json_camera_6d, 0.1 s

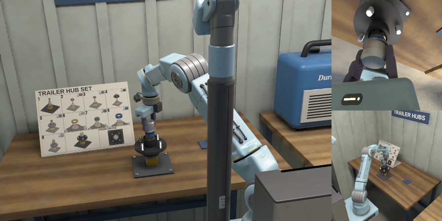R -53 51 1427, 5 92 39, 59 -34 73, 44. Base. Camera 791, -4 -92 -39
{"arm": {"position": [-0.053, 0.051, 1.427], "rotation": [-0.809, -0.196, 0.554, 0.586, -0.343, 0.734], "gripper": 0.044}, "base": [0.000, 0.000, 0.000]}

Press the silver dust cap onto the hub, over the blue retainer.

{"arm": {"position": [-0.053, 0.054, 1.428], "rotation": [-0.809, -0.196, 0.554, 0.586, -0.343, 0.734], "gripper": 0.034}, "base": [0.000, 0.000, 0.000]}
